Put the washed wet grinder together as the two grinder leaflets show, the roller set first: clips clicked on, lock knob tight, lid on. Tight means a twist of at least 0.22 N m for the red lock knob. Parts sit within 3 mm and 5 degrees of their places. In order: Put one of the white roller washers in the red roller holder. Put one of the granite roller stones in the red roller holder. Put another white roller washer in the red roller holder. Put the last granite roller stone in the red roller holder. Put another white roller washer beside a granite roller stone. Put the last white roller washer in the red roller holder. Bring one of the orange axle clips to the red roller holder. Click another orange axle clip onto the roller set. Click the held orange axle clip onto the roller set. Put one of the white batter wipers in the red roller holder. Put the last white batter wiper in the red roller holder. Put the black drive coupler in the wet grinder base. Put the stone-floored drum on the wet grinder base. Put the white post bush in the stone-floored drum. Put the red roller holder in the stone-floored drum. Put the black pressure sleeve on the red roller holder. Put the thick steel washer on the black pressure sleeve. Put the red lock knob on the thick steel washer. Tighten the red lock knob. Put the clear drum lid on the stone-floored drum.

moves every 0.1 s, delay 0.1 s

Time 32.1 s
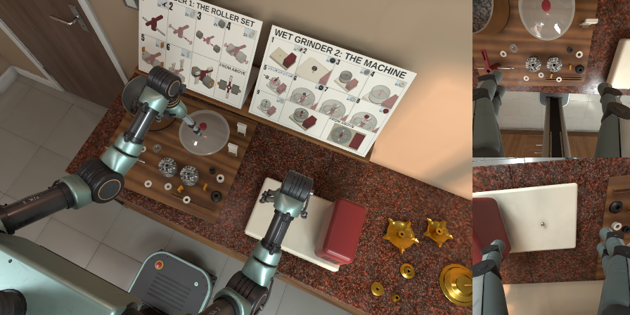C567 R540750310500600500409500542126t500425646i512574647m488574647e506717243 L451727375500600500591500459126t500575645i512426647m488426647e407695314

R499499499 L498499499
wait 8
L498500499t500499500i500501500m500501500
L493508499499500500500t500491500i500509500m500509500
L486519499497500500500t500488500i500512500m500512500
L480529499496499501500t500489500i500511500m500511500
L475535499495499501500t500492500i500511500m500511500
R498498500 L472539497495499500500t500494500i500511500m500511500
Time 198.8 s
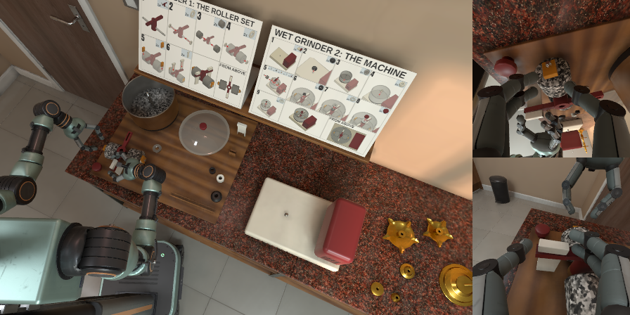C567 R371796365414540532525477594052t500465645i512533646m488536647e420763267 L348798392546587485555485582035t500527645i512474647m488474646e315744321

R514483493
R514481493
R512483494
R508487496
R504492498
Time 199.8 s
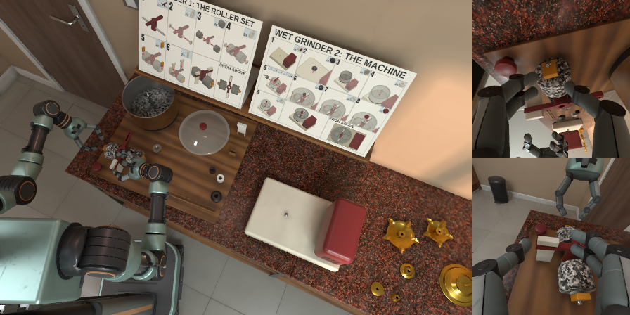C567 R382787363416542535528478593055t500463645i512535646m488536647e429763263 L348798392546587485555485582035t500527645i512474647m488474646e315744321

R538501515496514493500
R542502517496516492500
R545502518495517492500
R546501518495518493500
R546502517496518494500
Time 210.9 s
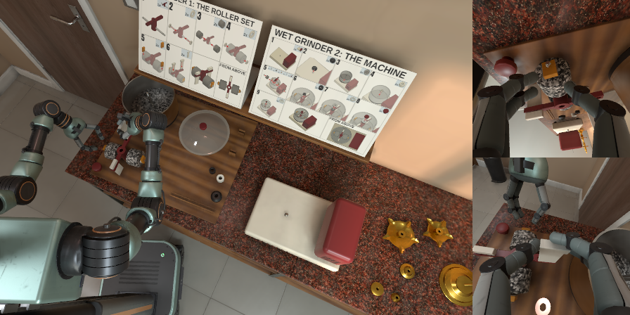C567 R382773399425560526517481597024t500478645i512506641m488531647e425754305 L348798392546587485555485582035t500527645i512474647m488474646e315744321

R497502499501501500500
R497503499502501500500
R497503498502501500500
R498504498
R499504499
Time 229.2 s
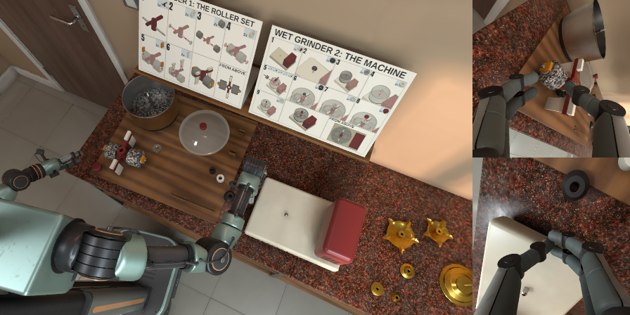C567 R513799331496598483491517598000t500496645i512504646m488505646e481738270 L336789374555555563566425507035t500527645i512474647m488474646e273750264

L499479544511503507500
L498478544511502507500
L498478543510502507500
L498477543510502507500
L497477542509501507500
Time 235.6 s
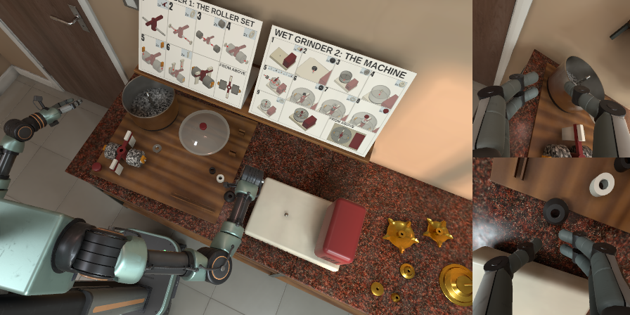C567 R502805336482598503500497600033t500473647i512523648m488524648e482737263 L334766421548543576582448477035t500527645i512474647m488474646e280758303

R491503503505502504500t500491499m500511499
hold
hold
R500499499
hold
hold
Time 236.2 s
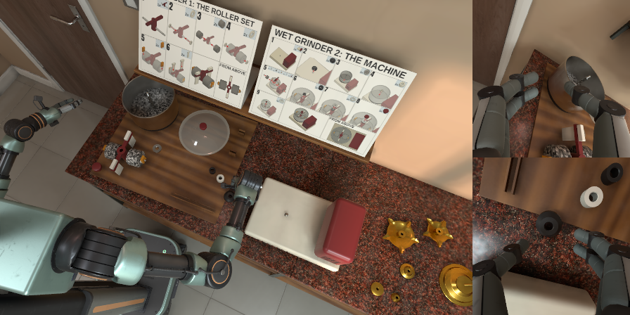C567 R499807337478597509502491600062t500460646i512539647m488539647e481737259 L334766421548543576582448477035t500527645i512474647m488474646e280758303

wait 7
R494508499
R488517499
R487522499499500500500
R490522500
R493519501
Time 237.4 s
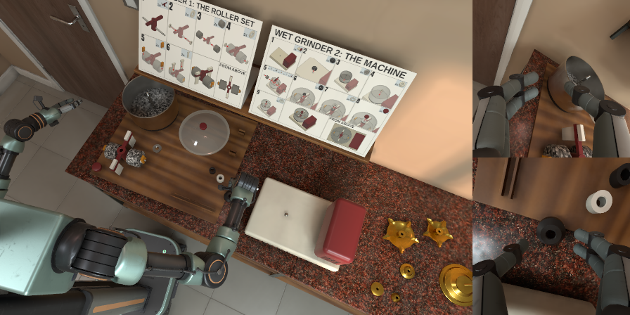C567 R496813337478597509502492600062t500460646i512539647m488539647e478741260 L334766421548543576582448477035t500527645i512474647m488474646e280758303

R495514500
R497507499
hold
hold
Rt500504500i500496500m500496500
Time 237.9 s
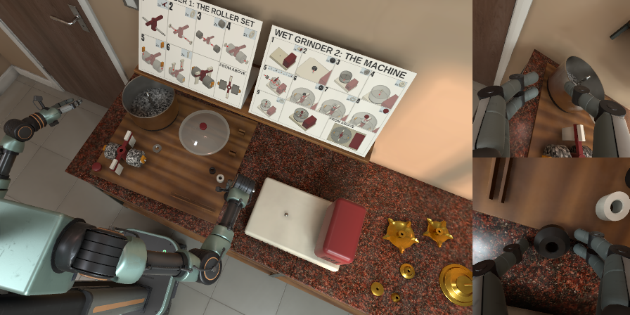C567 R493820337478597508502492600062t500460646i512539647m488539647e474745262 L334766421548543576582448477035t500527645i512474647m488474646e280758303

Rt500505500i500495500m500495500
Rt500505500m500495500
Rt500505500i500495500m500495500
Rt500505500i500495500m500495500
Rt500505500i500495500m500495500
Rt500505500i500494500m500495500
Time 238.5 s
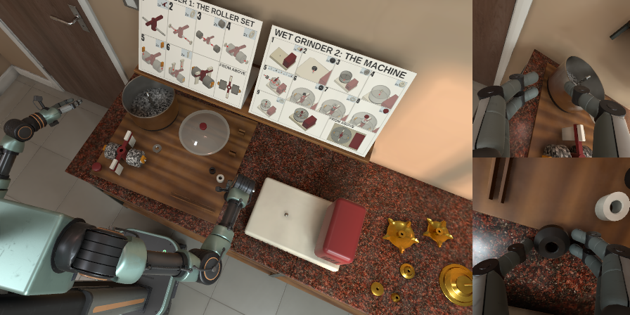C567 R493820338478597508502492600050t500467646i512535647m488533647e474745262 L334766421548543576582448477035t500527645i512474647m488474646e280758303

Rt500502500m500494500
Rt500500499i500494500m500499500
Ri500494499
Ri500494499
R500500499t500500501i500494499
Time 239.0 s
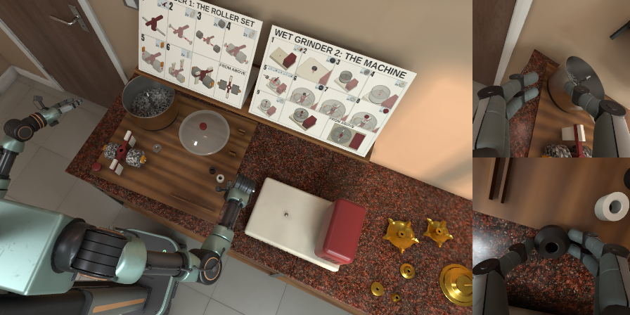C567 R493820338478597509502492600045t500468645i512531647m488531647e474745262 L333766421548543576582448477035t500527645i512474647m488474646e280758303

Rt500503500i500497499m500496499
Rt500509498i500493498m500492498
Rt500515496i500489497m500488497
Rt500516496i500488498m500488497
Ri500488498m500487497
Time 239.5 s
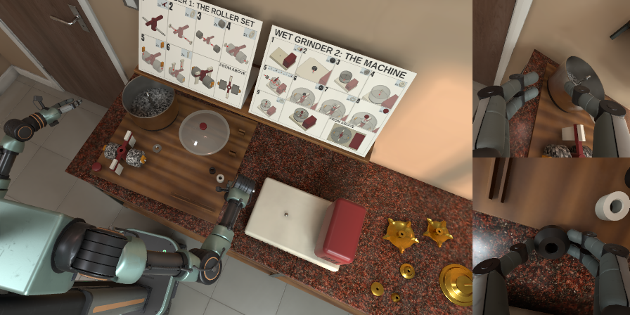C567 R494820338478597508502492600042t500470645i512529646m488529647e474745262 L334766421548543576582448477035t500527645i512474647m488474646e280758303

hold
hold
R499488499
R502477499
R513471497498503500500
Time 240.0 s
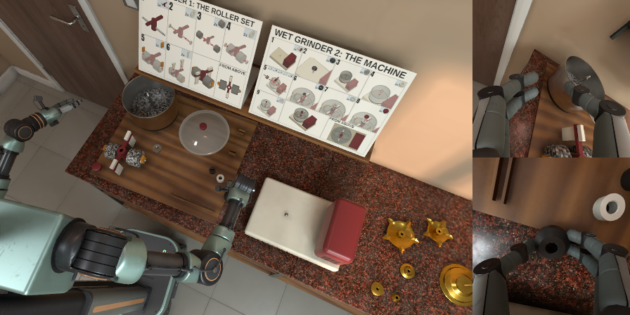C567 R494817338478597508502492600041t500470645i512529646m488529647e475744262 L334766421548543576582448477035t500527645i512474647m488474646e280758303

R524470495496507500500
R534470494495509500500
R539473492495510501500
R542475488495511500500
R542479485495512499500
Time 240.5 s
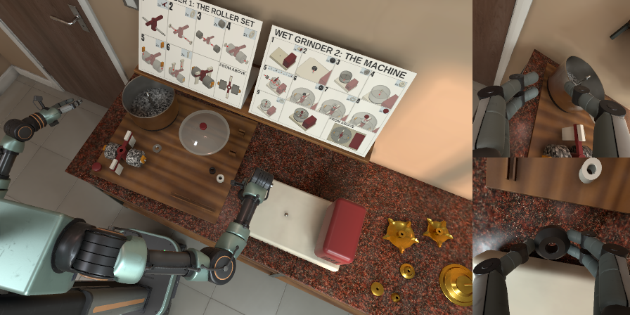C567 R510802334478598504517500599041t500470645i512529647m488529647e484734263 L334766421548543576582448477035t500527645i512474647m488474646e280758303

R543483482496513497500
R544487479497513496500
R544491478498513495500
R542494477498512494500
R541497475497512493500
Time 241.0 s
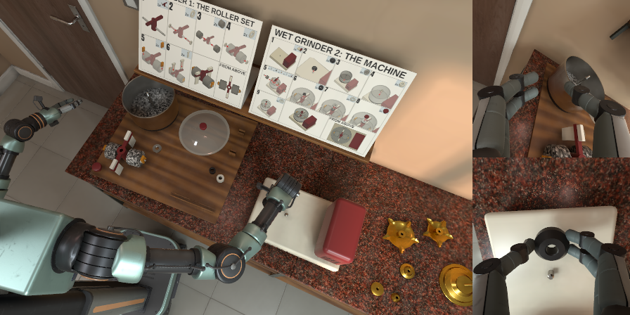C567 R535795324485599502541504591040t500470645i512527646m488529647e491724264 L334766421548543576582448477035t500527645i512474647m488474646e280758303

R540499474497512492500
R535501476498511492500
R528503479499509493500
R520503484499507494500
R514501489499505496500
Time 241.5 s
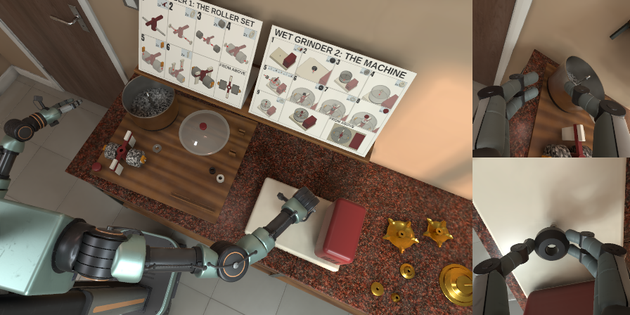C567 R554796312497600501558501581040t500470645i512527646m488529647e493720265 L334766421548543576582448477035t500527645i512474647m488474646e280758303

R507500494
R500499498500501499500
hold
R499498499
hold
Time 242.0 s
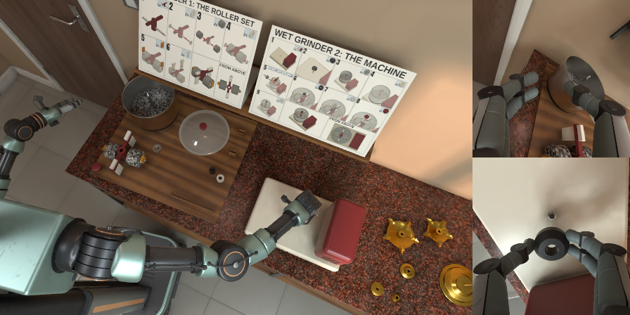C567 R557797310500600500561500579040t500470645i512527646m488529647e494720265 L334766421548543576582448477035t500527645i512474647m488474646e280758303

hold
R497500501
R496500502
R495501502
R495501502
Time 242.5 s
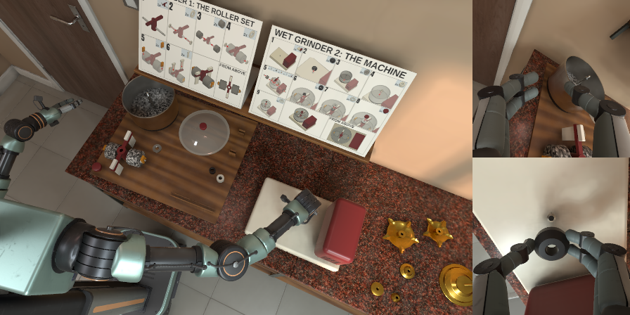C567 R557797311500600500561500579040t500470645i512527646m488529647e493721266 L334766421548543576582448477035t500527645i512474647m488474646e280758303

R495501503
R495501503
R495501503
R495501502
R495500502
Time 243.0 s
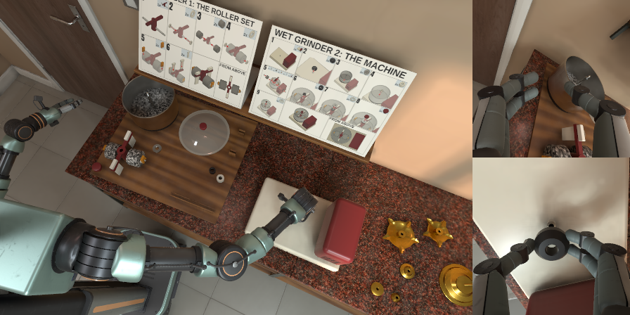C567 R555799313500600500561500579040t500470645i512527646m488529647e493722266 L334766421548543576582448477035t500527645i512474647m488474646e280758303

R495500502
R495501502
R496501502500500501500
R496501503
R495501503
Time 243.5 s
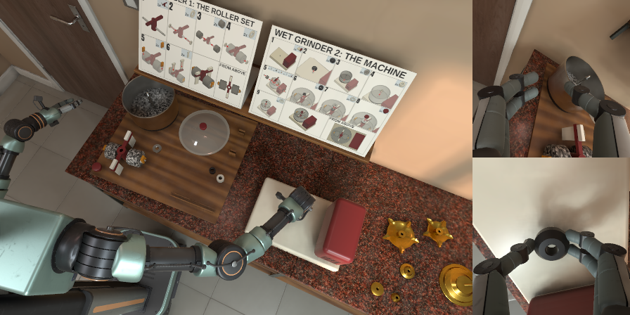C567 R553800314499600500561500579040t500470645i512527646m488529647e492723266 L334766421548543576582448477035t500527645i512474647m488474646e280758303

R495501503
R495501502t500515496i500492498
R496502501
R497503500
R499503500
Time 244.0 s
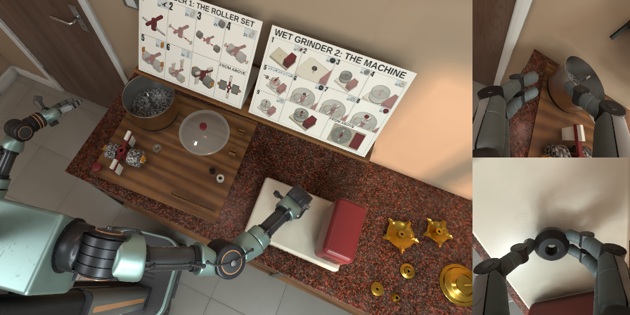C567 R551802316499600500561501579040t500470645i512527646m488529647e491724267 L334766421548543576582448477035t500527645i512474647m488474646e280758303

R499503500
R499504500
R499504499
R498504499
R499503499
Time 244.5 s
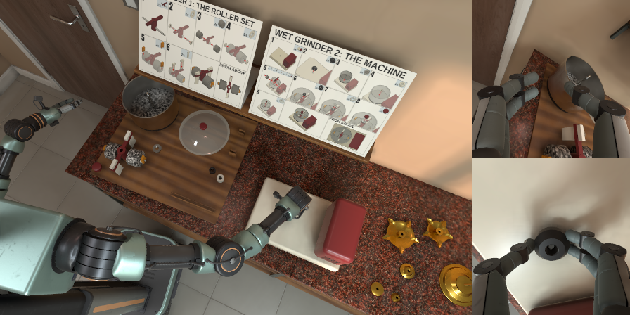C567 R551805316499600500561501579040t500470645i512527646m488529647e490726269 L334766421548543576582448477035t500527645i512474647m488474646e280758303

R499503499
R499503499
R498502499
hold
hold
R500499499500500500500
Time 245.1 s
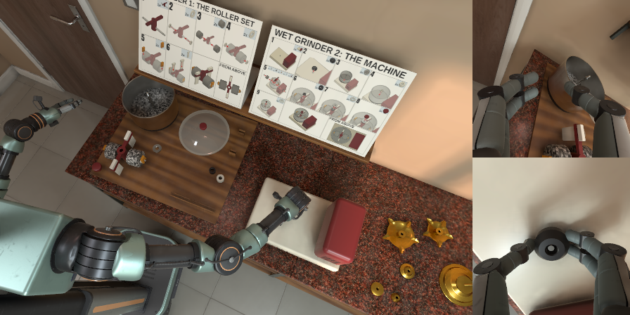C567 R551806316500600500561500579040t500470645i512527646m488529646e490726270 L333766421548543576582448477035t500527645i512474647m488474646e280758303

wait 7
Rm500488498
Rt500507498i500496499m500494499
Rt500499500i500501500m500501500
Rt500498500i500502500m500502500
Rt500498500i500503500m500503500
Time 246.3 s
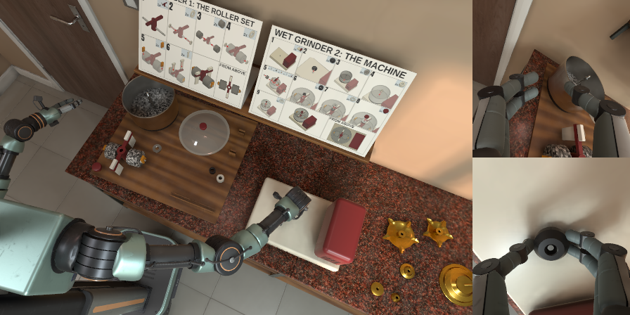C567 R551806316500600500561500579042t500469645i512527646m488529646e490726269 L334766421548543576582448477035t500527645i512474647m488474646e280758303

Rt500497500i500504500m500504500
Rt500492500i500511500m500510500
Rt500492500i500512500m500512500
Rt500495500i500511500m500511500
Ri500508500m500508500
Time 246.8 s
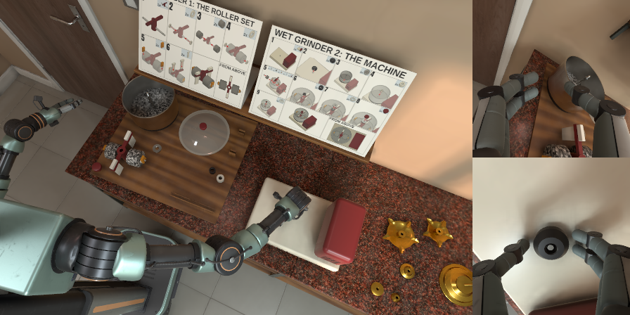C567 R551806316500600500561500579061t500460645i512538646m488539646e490726269 L334766421548543576582448477035t500527645i512474647m488474646e280758303

hold
R498495499
R497488499m500501500
R498480499i500498500m500497500
R499476499i500497500m500496500
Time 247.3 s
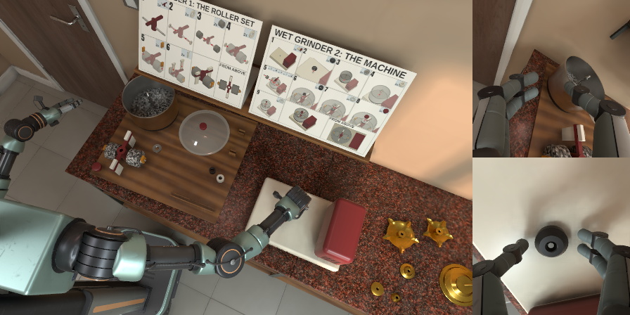C567 R551804316500600500561500579068t500459645i512544646m488545646e491725268 L334766421548543576582448477035t500527645i512474647m488474646e280758303

R499477499i500496500m500496500
R498482499
R498488500
hold
hold
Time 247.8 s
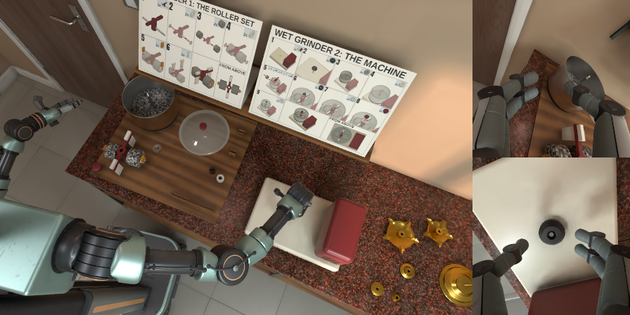C567 R551794316500600500561500579064t500459645i512540646m488541646e493720263 L334766421548543576582448477035t500527645i512474647m488474646e280758303

R498499500501500501500t500501500i500499500m500499500 L500500500i500501500
R492498508502501502500t500509500i500491500m500491500 L507502506501501502500t500497499i500503499m500501500
R485498517503503503500t500512500i500488500m500488500 L516506514501503504500t500492498i500507498m500506499
R479498525504504504500t500512500i500488500m500488500 L525509521501505506500t500497500i500503500m500502500
R474498532506505505500t500501500i500499500m500499500 L531512526501506507500t500493498i500506499m500506499
